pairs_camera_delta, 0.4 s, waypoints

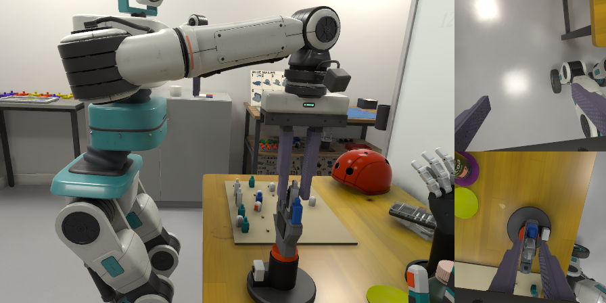R 113 68 554, -5 96 29, -100 -2 -10, 28. L -126 -250 1334, -5 96 29, 5 29 -95, 128. Base. Camera 432, 5 -96 -29

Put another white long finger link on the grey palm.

R: position x=-3 y=-38 z=+10 rotation rx=+0.0 ry=+0.0 rz=-0.1 | L: position x=+0 y=+0 z=+0 | base forward=+0 left=+0 turn_left=+0.0
